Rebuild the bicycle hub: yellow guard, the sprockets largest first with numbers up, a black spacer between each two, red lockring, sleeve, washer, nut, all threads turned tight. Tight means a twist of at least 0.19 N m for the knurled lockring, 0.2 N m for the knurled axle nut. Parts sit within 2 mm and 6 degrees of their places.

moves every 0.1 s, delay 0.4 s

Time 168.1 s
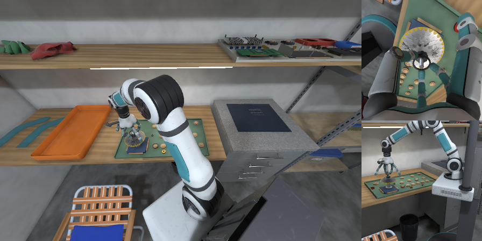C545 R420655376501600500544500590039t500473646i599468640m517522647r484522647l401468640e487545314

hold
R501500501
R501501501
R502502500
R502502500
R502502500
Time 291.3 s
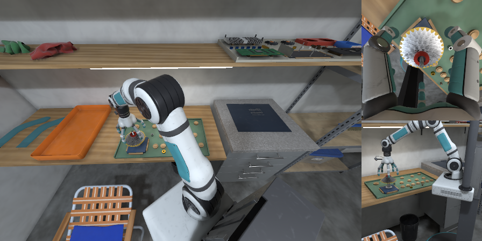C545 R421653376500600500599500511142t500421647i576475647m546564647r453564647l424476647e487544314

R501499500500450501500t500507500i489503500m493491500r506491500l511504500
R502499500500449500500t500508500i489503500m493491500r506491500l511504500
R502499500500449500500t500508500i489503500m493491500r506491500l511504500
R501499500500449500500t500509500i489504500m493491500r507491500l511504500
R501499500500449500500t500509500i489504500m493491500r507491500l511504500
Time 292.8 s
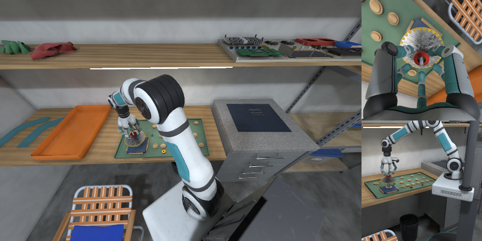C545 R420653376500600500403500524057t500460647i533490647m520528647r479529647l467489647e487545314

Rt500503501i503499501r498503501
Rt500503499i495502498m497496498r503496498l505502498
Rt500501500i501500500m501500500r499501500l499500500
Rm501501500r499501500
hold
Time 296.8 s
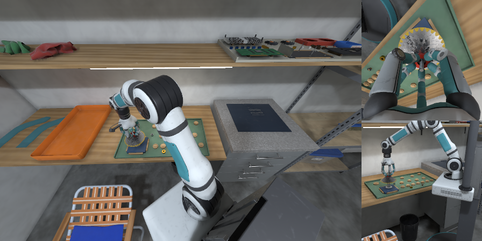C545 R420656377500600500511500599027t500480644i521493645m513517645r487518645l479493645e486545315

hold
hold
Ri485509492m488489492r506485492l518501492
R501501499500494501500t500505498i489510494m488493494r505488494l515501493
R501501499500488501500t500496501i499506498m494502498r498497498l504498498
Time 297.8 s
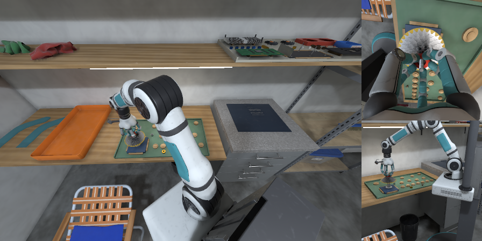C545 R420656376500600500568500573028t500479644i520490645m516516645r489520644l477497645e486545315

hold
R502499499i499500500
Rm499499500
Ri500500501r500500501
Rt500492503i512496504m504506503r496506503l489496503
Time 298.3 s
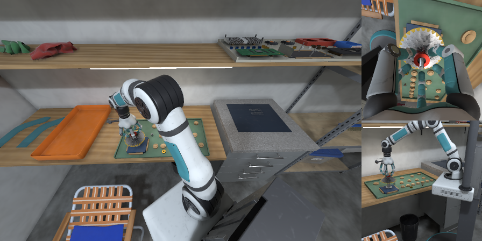C545 R420654376500600500568500574054t500465646i534489646m521529646r479528646l467489647e486545314

Rt500478505i539488503m515521505r485521505l463488504
Rt500460503i564480492m523532503r476533502l440480495
Rt500457498i565479481m527538497r475535498l435479482
Rt500466495m520527495r480527495l454485479
Rt500482496i520493486l476492484
Ri507497494l490497491
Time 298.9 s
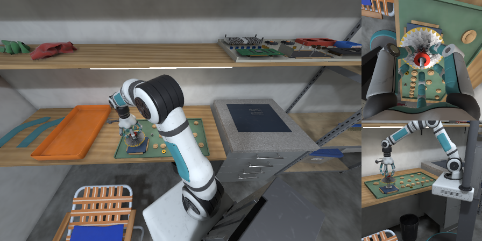C545 R421654376500600500568500574070t500457649i545485650m525535649r475534649l455485650e487545314

Ri504499496
Ri504499496
R501499500500499500500t500505500m499499500r501499500
R501498500500496500500t500509500m497496500r503496500
R501497500500493501500t500511500m495493500r505493500
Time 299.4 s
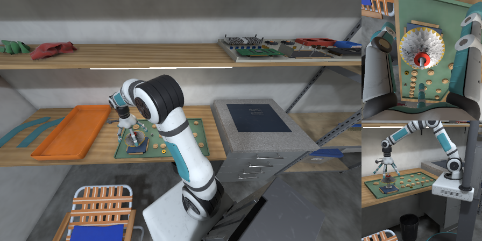C545 R421654376500600500568500574158t500410647i609464633m552572647r447572647l389464630e487545314

R502496500500489501500t500510500m494492500r506492500
R502495500500486500500t500508500m494491500r506491500
R502493500500484500500t500506500m494491500r507491500
R501490500500484500500t500504500m493491500r507491500
R502488501500484500500t500505500m493491500r507491500
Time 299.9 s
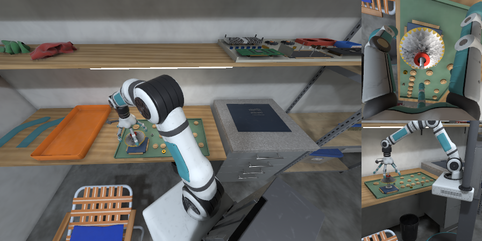C545 R420653376500600500563500577151t500418647i609465633m549568647r450568647l388464629e487545314

R503487502500484500500t500506500m493491500r507491500
R505488503500485500500t500507500m493491500r507491500
R505489504500485500500t500507500m493491500r507491500
R506491505500484500500t500508500m493490500r507490500
R507493506500484500500t500508500m493490500r507490500
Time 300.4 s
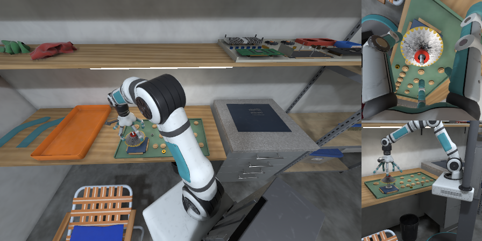C545 R421649377500600500536500593119t500430647i609465633m539553647r461553647l388464629e488544313

R509496507500484500500t500508500m493490500r507490500
R510498508500484500500t500508500m493490500r507490500
R511501509500485500500t500509500m493490500r507490500
R511504510500485500500t500510500m493490500r507490500
R512506510500484500500t500511500m493490500r507490500
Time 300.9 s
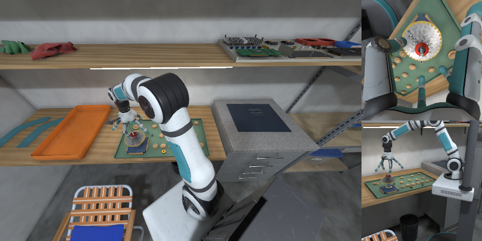C545 R423645379500600500510500599091t500440647i609465633m530541647r471541647l388464629e490543313

R513507511500484500500t500511500m493490500r507490500
R513508511500484501500t500512499m493490499r507490499
R512509511500484501500t500511499m496495499r504495499
R512509511501485500500t500511500m497496500r503496500
R511510511501485500500t500511500
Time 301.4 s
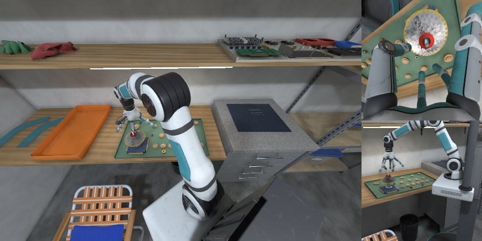C545 R428646384500600500481500598058t500454647i609465633m519527647r481527647l388464629e491543315

R511511510500484500500t500509500m499500500r500499500
R512511510500484500500t500507497i503499497m495494497r505494497l500500501
R511510510501484500500t500501500i504499496m500499500r500499500l499500500
R511511510500485500500t500502500
R511512509500485500500t500506498i502499498m498496498r503496498l503501502
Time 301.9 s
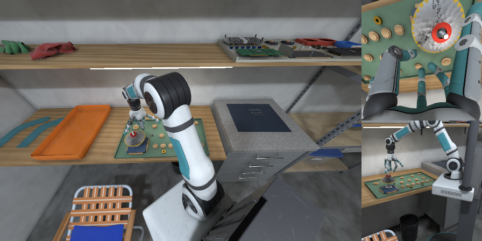C545 R434652391500600500450500587031t500473647i609465633m513518647r487518647l388464629e491545319

R510512509500484500500t500500501i504499496m501501500r499501500l501500501
R509512508501484500500t500499501m500501500r500501500
R509513507500484500500t500498502i504499496m502503502r498503502
R508514506500484500500m501502501r499502501
R507514506500485500500
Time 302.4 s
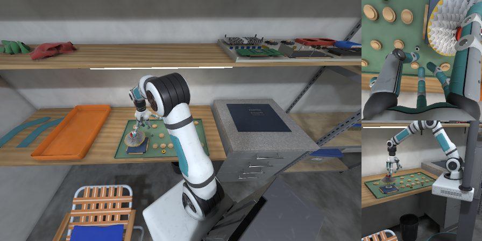C545 R439658395500600500429500571024t500479646i609465633m512515646r488515646l387464629e491547323

R506514505500486500500
R505514504501488500500
R505513503501493500500
R504513502
R503511502
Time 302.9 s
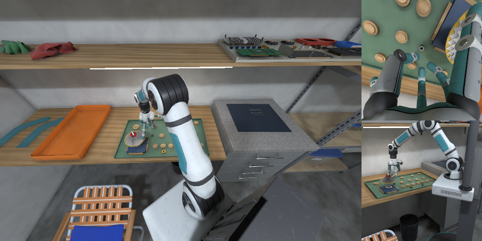C545 R443666399500600499411500547026t500479647i609465633m512517647r488517647l387463629e491550327

R502510501
R502509500
R502508500
R502507500
R502506500
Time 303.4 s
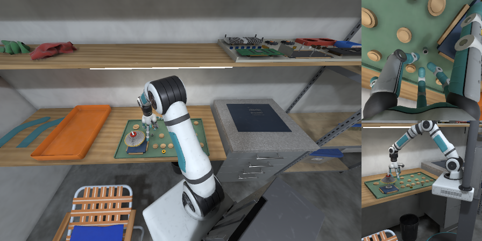C545 R445673401500600500407500536026t500479647i609465633m512517647r488517647l387463629e489553330

R501504500
R501503500
R501502499
R501501499
hold
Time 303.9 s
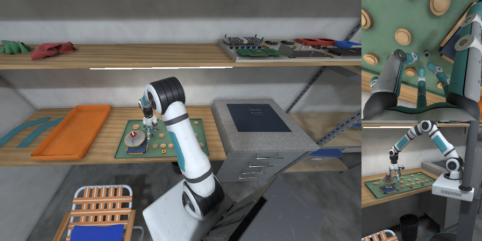C545 R445678402500600500407500536026t500479647i609465633m512517647r488517647l387463629e489554332

hold
R499503498
R497507495
R495512493
R495515493
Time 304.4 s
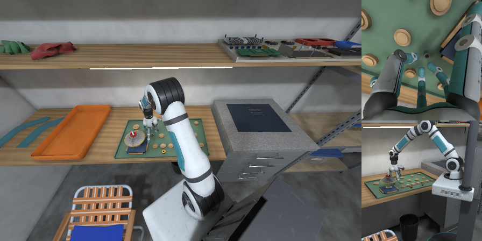C545 R445679402500600500407500536026t500479647i609465633m512517647r488517647l387463629e488555333

R498513496
R500509498
hold
R501501500
Rt500502500m499498500r501498500
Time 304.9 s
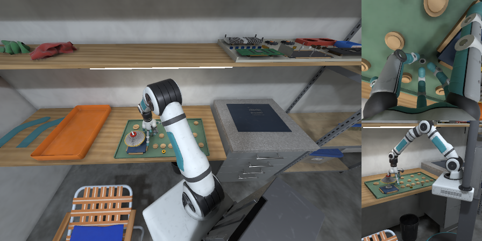C545 R443685399501600500407500536026t500479647i609465633m512517647r488517647l387463629e486557334

R501499500t500505500m497496500r503496500
Rt500505500m497496500r503496500
Rt500505500m497496500r503495500
Rt500505500m497495500r503495500
Rt500505500m497495500r504495500
Rt500501499m499499499r501499499
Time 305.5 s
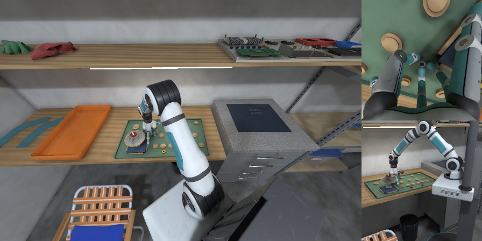C545 R443687399500600500407500536023t500481647i609465633m511516647r489516647l387463629e485558334

Rt500504497i502499498m497497497r503497497l501500501
Rt500506496i499500501m496495496r504495496l504501504
R501495500i497501503m496496497l507502506
R502491500t500506497i496501503m496495497l507503506
R504486503i496501503l506502505
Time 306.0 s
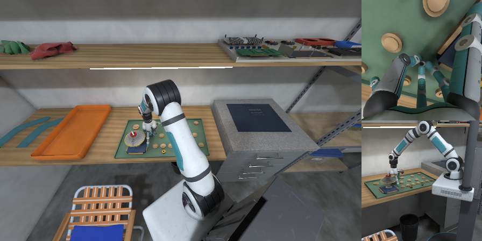C545 R443687399500600500407500536013t500485648i609465633m509512648r492511648l387463629e485558334

R507485505i496501503l506502505
R507487506i495501503l506502504
R505491504l503501502
R503494502i496501502
Ri496502503l502501501
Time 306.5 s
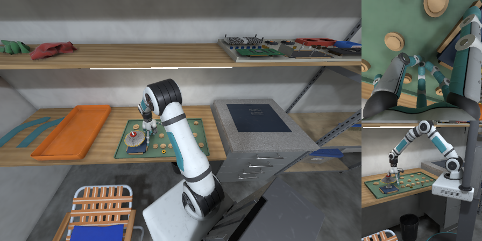C545 R444683400500600500407500536012t500486647i604466637m509511647r492511647l395466636e487556333

Ri495502503l503501502
hold
R501499500i498501501l503501502
R503495501500501500500i498501501
R504488503500503500500
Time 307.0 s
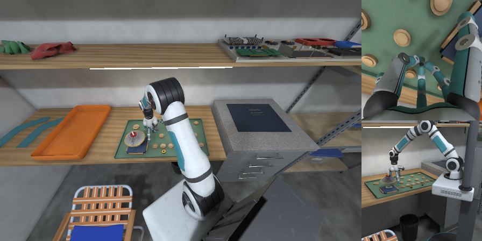C545 R445680402500600500407500536012t500486647i599468640m508511647r492511647l400467639e488555333

R505476504500505501500
R504466502500507501500
R497459496500507500500
R488458487500507500500
R480462479500507500500
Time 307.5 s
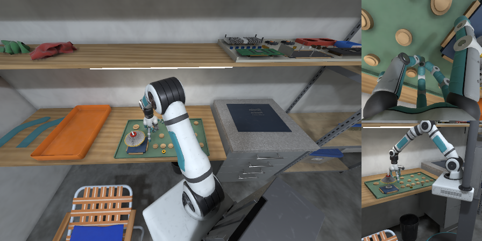C545 R446678402500600500408500538012t500486647i594470643m508511647r492511647l404469642e489554332

R476466474499508500500
R473470472499508500500
R472472471500507500500
R473475470500507500500
R474480471499507500500
